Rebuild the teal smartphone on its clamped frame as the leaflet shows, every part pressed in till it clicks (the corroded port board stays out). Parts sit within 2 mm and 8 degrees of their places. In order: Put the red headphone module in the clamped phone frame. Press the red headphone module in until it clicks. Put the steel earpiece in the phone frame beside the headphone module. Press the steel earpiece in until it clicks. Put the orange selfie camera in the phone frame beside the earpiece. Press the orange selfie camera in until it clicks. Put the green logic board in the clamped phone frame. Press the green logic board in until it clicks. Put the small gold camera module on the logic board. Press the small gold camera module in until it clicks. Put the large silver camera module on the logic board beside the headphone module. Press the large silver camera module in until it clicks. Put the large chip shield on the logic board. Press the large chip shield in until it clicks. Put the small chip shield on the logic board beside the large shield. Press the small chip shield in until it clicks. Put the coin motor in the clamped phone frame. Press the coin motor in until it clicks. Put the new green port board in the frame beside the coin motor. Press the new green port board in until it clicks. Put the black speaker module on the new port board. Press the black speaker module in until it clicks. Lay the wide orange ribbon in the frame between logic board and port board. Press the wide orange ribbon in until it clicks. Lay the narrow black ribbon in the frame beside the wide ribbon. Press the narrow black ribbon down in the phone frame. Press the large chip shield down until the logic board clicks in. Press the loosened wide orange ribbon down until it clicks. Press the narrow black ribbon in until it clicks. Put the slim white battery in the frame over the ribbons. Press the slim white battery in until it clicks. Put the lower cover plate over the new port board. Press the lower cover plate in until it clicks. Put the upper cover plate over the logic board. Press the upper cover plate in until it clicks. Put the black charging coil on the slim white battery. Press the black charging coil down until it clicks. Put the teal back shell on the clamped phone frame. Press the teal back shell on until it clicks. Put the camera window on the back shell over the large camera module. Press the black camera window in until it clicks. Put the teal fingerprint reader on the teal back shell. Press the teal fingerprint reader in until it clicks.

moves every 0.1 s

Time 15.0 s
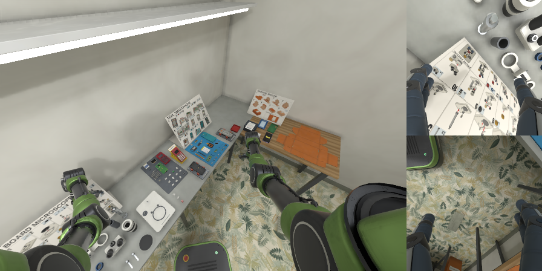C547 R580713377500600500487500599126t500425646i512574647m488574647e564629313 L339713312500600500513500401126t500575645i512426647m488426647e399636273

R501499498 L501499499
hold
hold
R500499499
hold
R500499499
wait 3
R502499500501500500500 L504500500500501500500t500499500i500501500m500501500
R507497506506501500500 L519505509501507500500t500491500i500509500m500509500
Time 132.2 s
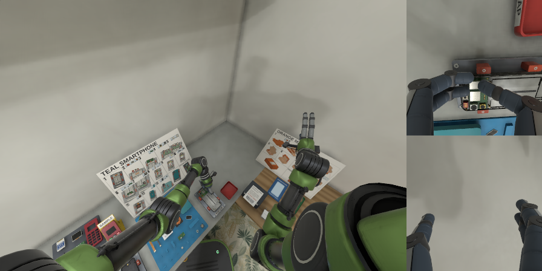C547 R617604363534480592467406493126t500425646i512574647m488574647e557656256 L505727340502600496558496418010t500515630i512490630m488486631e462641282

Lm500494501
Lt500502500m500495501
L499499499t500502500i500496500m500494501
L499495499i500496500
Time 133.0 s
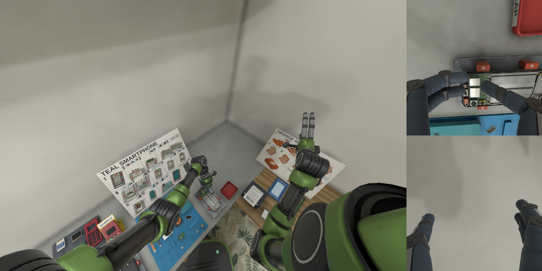C547 R617604363534480592467406493126t500425646i512574647m488574647e557656256 L505724340502600496558495418019t500518629i512484630m488481631e462641281

hold
L500499499
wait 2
L497498501505500503500
L494498503510500506500
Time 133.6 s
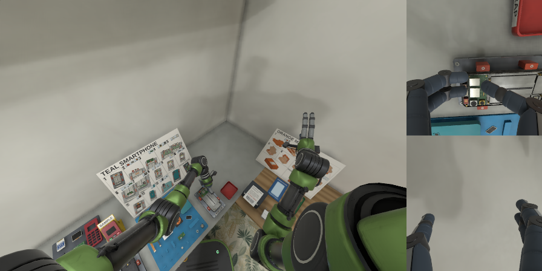C547 R617604363534480592467406493126t500425646i512574647m488574647e557656256 L505724340502600497558497418018t500518629i512483631m488483630e462642281

L491499504513500509500
L491500503513500509500
L493503502509500507500
L496506501
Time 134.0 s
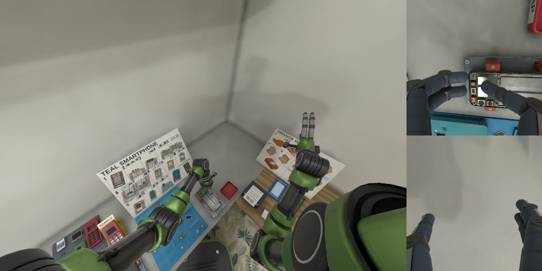C546 R617604363534480592467406493126t500425646i512574647m488574647e557656256 L502725342492599511557514419018t500518629i512483631m488483630e461645274

L498508500502500501500
L499508500
L499507499
L499508499t500501502
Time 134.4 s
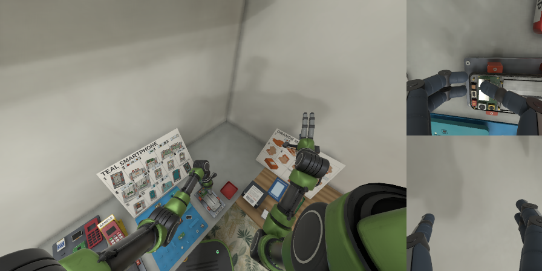C546 R617604363534480592467406492126t500425646i512574647m488574647e557656257 L502726343491599513557516419017t500517627i512483631m488483630e461645275

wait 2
Lt500503504
Lt500504505
Lt500505505
Lt500505506
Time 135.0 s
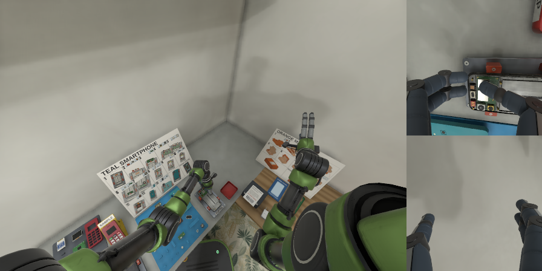C546 R617604364534480592467406492126t500425646i512574647m488574647e557656257 L502727343492599513557515419016t500516627i512483631m488483630e461645276

L498499501t500506506
L497488501
L496483496500504500500t500502502i500501499
L495484487499512500500t500494496i500505498m500504499
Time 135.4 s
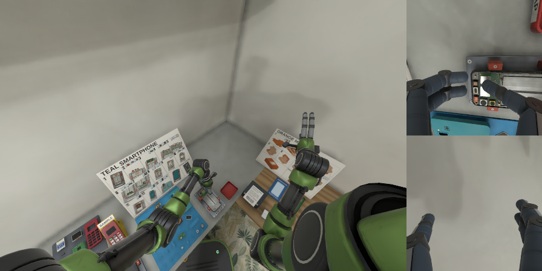C547 R617605363534481592467406493126t500425646i512574647m488574647e557656256 L501723342492599513555515418019t500519631i512483630m488483630e461646273

L491490475499523499500t500486491i500509496m500508497
L486495465498534499500t500496499i500502500m500503500
L483498457501540498500t500498500i500502500m500502500
L481498454508542497500t500504504i500498502m500499502
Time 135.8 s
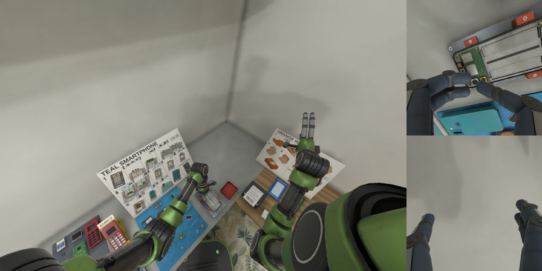C546 R617604363534480592467406493126t500425646i512574647m488574647e557656256 L497721331499599515520515403007t500512628i512488629m488488629e457650265

L481498452513543496500
L481498451515545497500
L481498451514548500500
L481498452511551504500
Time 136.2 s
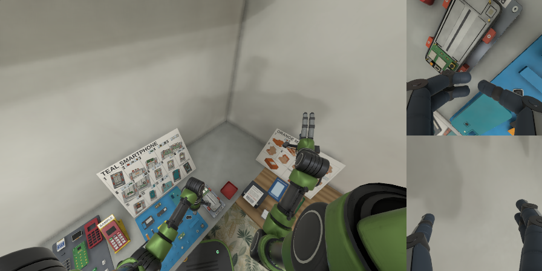C546 R617604363534480592466406492126t500425646i512574647m488574647e557656257 L491721315514595528469531410010t500514630i512487630m488487631e447656243

L482499453507552508500
L482500454503553511500
L483501454500552513500
L483502454498551515500
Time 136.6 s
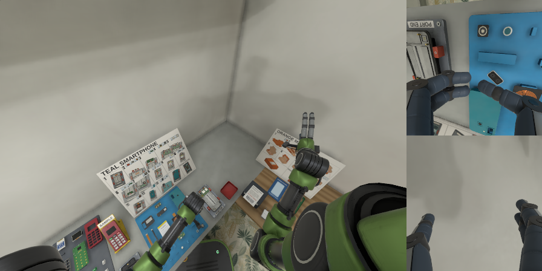C546 R617604364534480592466406493126t500425646i512574647m488574647e557656257 L485721300518596521419527448010t500514630i512487630m488487631e438656230

L483502454496549516500
L483503454494547517500
L483503454493545517500
L483502455493543517500
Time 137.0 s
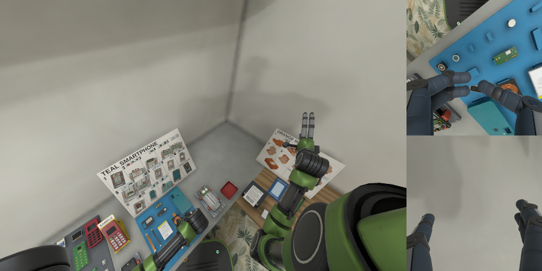C546 R617604364534480592466406493126t500425646i512574647m488574647e557656257 L480722284507599508400507498010t500514630i512487630m488487631e430655224

L483501454495541516500
L483500454496541514500
L485504458498538510500
L487512466499531506500
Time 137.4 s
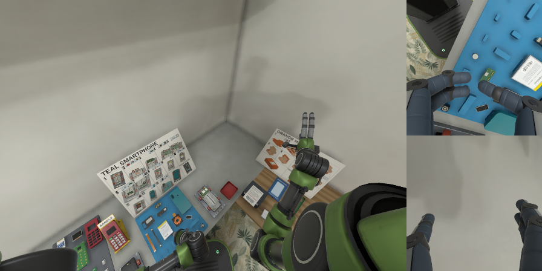C546 R617604364534480592466406493126t500425646i512574647m488574647e557656257 L474723269493600504411492544010t500514630i512487630m488487631e418652223

L491514477500522503500
L495510488
L498504495
hold
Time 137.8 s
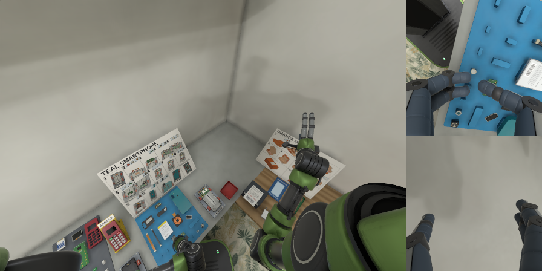C546 R617604364534480592466406493126t500425646i512574647m488574647e557656257 L472726265492600505418490557010t500514630i512487630m488487631e412651225

hold
L500500499
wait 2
L500507500
L500514500
L500517500
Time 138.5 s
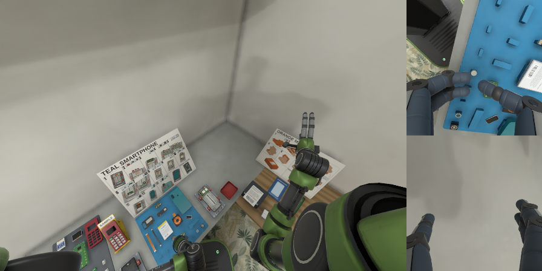C546 R617604364534480592466406493126t500425646i512574647m488574647e557656257 L472728265492600505418491556010t500514630i512487630m488487631e413651225

L500514499
L500509499
L500506499
hold
